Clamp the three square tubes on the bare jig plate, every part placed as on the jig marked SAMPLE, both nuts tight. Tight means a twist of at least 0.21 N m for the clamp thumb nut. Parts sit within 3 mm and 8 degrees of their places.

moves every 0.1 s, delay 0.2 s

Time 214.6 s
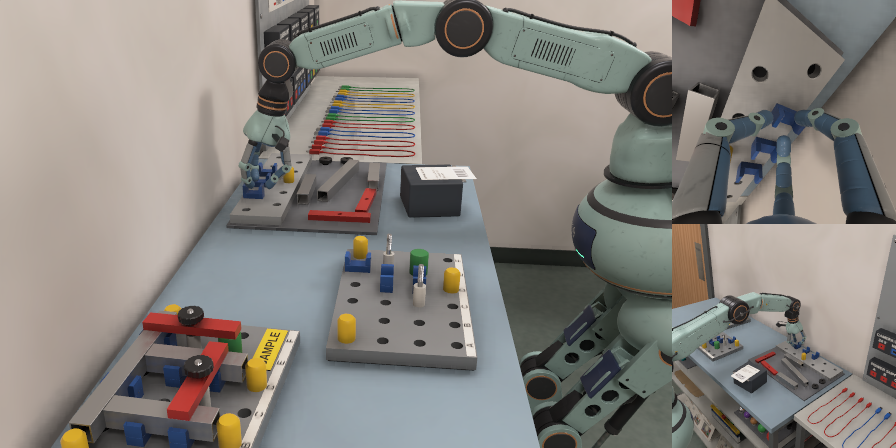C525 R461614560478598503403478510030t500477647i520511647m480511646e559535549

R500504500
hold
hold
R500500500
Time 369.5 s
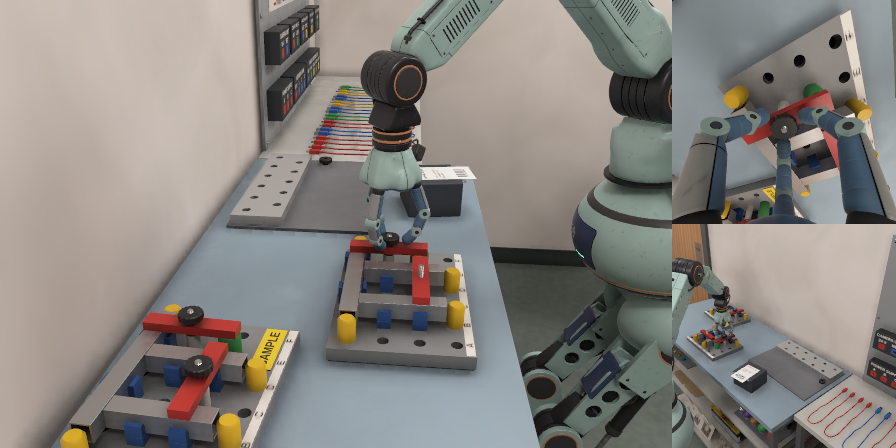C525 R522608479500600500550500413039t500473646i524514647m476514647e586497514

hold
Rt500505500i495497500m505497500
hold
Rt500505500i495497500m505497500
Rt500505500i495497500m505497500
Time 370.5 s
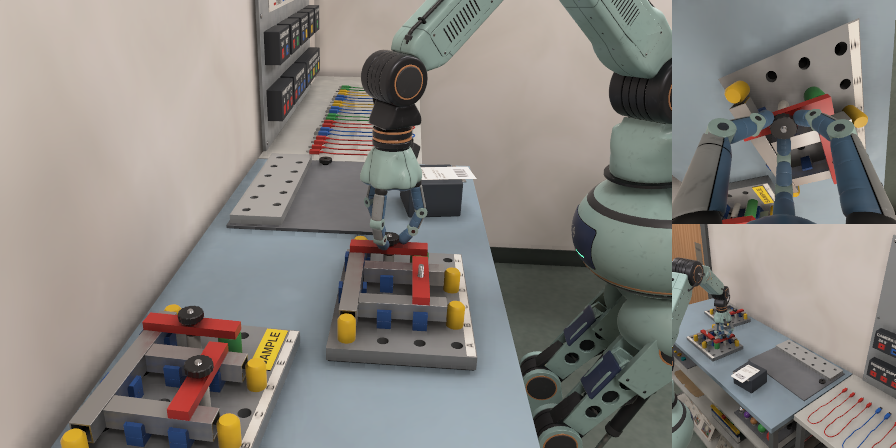C525 R522608479500600500554500416027t500478647i518510648m481511647e586497514

R500499500500532500500t500517492
R500499500501546501500
R500499500501550500500t500518491i476487485m523485486
R500499500500551500500t500520489i473486482m526484483
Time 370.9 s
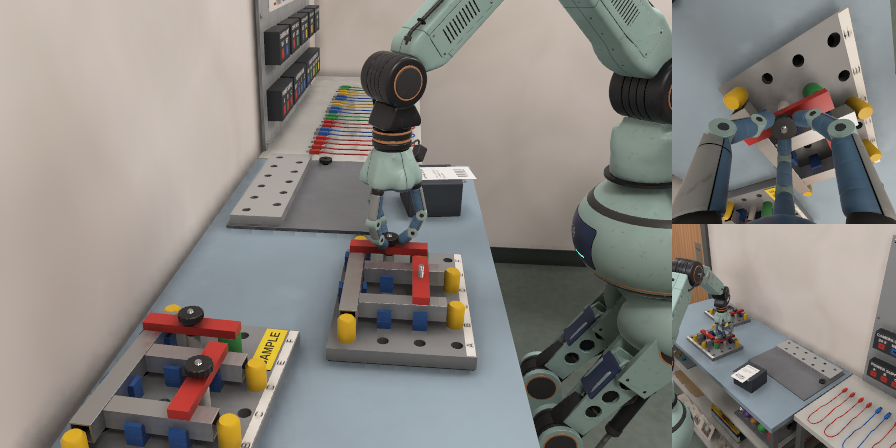C525 R522608479501600500534500406025t500480646i518509647m482511646e586498514

R499499500500552500500t500523487i471484479m529482480
R500499500500550501500t500524487i469484478m530482479
R500499500500551501500m529482479
R500499500500551500500
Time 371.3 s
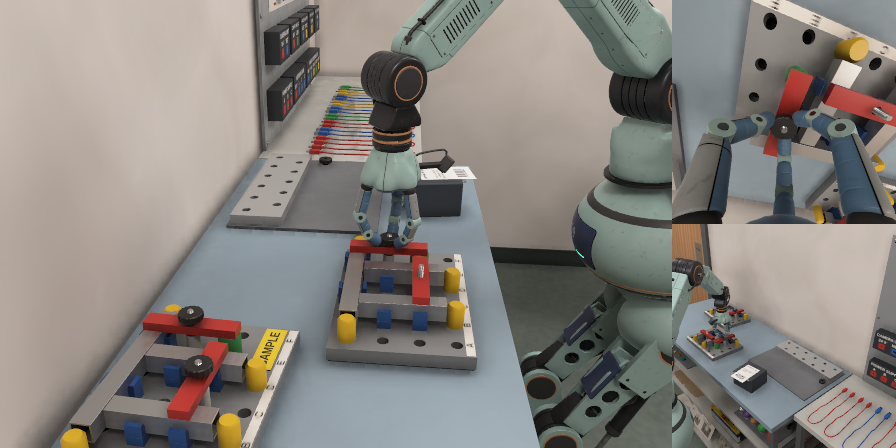C525 R522608479501600501460501408025t500480646i518509646m482511646e585498514

R500499500501551500500
R500499500501551500500
R500499500500550500500
R500499501500550500500
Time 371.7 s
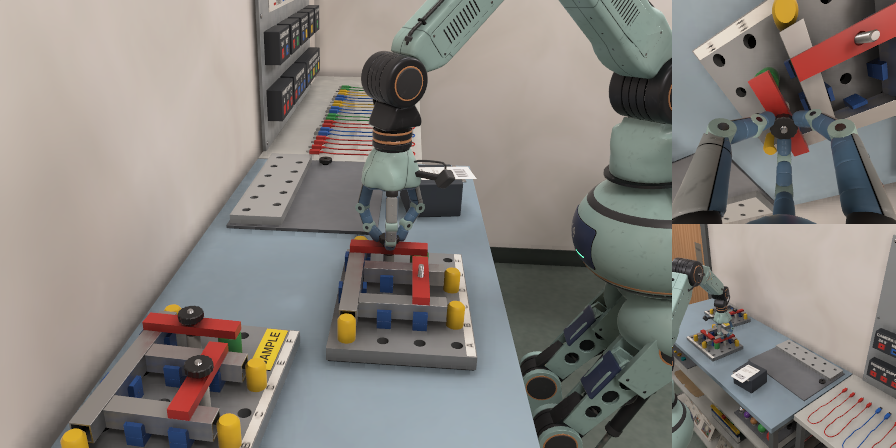C525 R522608479500600501407501462024t500480646i517510646m482510646e586498514

R500499501500551500500
R500499500501552501500t500518491i475487485m523484486
R500499500501551501500t500517492i477489487m520485488
R500499500500552500500
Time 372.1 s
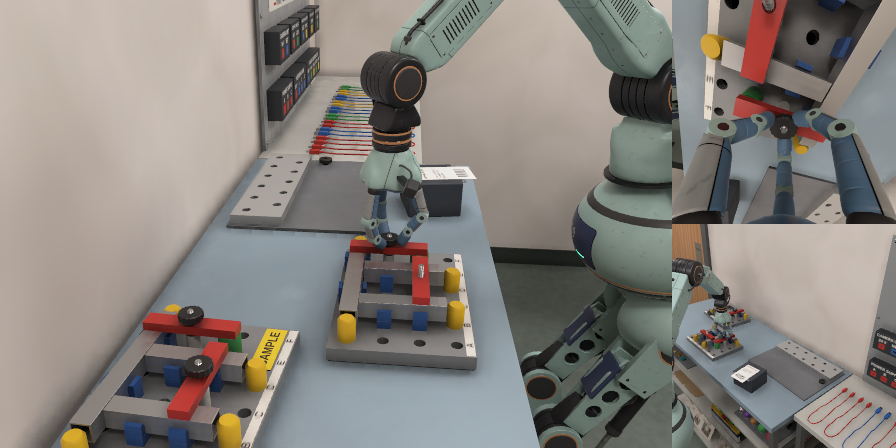C525 R522608479501600500407501536024t500480646i518509646m483511646e585498514

R500499500500552500500t500518491i475489485m522484486
R500499500500552500500t500521489i472488482m524481483
R500499500501552500500t500523487i468488479m526479480
R499499500501541500500t500524487i466488478m525477480
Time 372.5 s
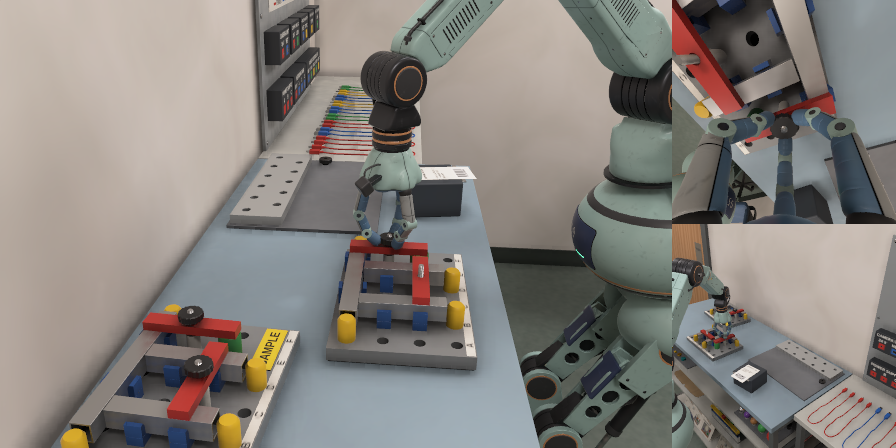C525 R522608479501600500458500591025t500479646i519508646m483512646e586498514

R499499500500520501500i465490478m524475480
Ri466494479m523472479
R501499500500501500500i465496480m522470479
hold
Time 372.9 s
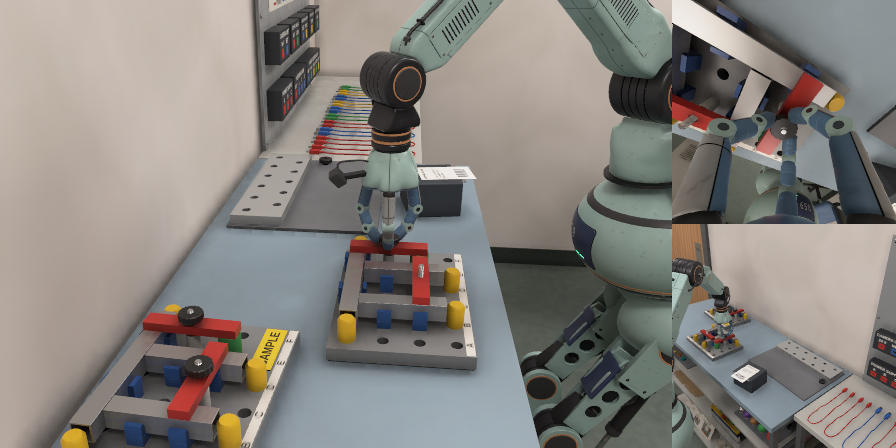C525 R522608479500600500512499599024t500480646i519503645m486516646e585498514

Ri465497480m521468479
R501499500500509500500
R501499500500524500500t501524487i464499480m520467478
R501499500501526500500
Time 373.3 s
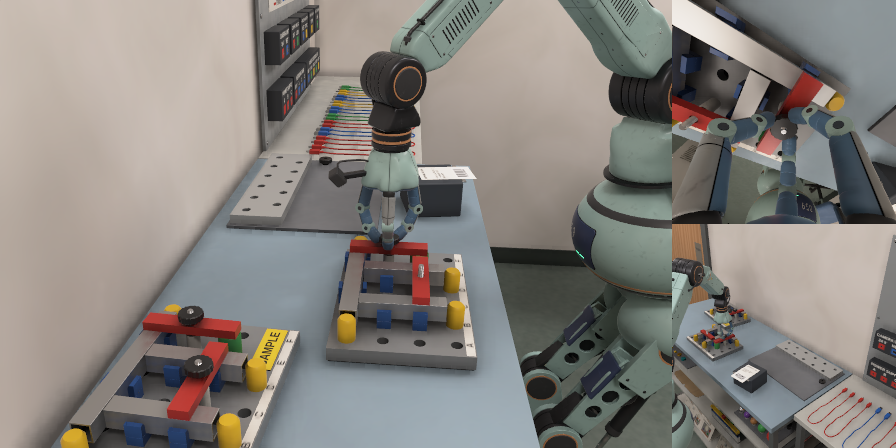C525 R522608479500600500512500599024t500480646i519503646m486516646e585498514

R501499500501515500500t501524487i464501480m519465478
hold
Rt501524486i463502480m519464477
hold
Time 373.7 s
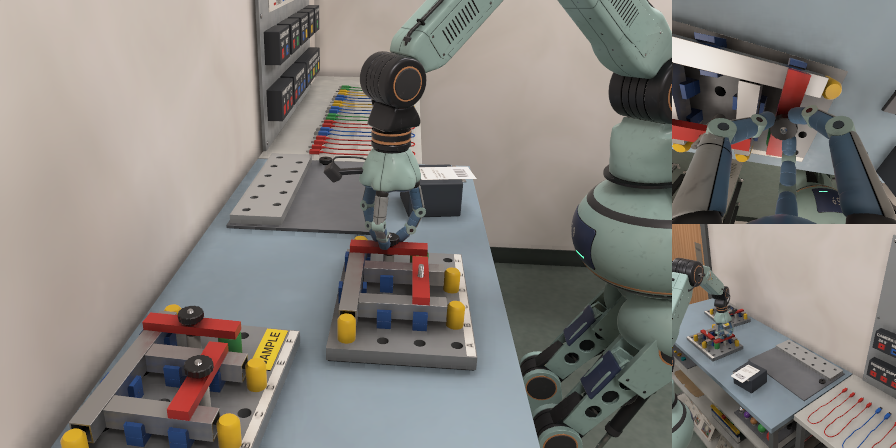C525 R522608479501600501538499593024t500480646i519503646m486516646e585498514

Rt501513494i480498491m513480490
Rt500500501i500499500m501500500
Rt500498500i502501500m499501500
Rt500496500i503503500m496502500
